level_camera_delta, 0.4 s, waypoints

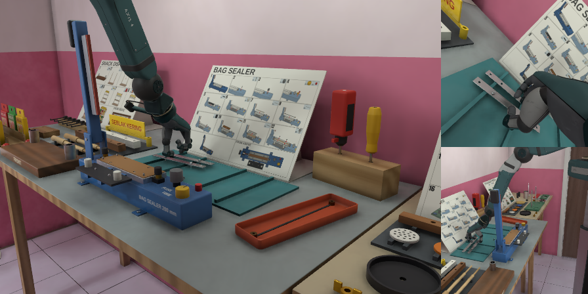R -126 310 1039, -4 100 0, 63 3 77, 12, tips 17 28 106, 18 65 107, 6 44 74. Base. Camera 1138, 0 26 96, 100 1 0

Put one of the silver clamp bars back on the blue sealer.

R500518500500499500501t500500501i500501501m500500500 B500500500
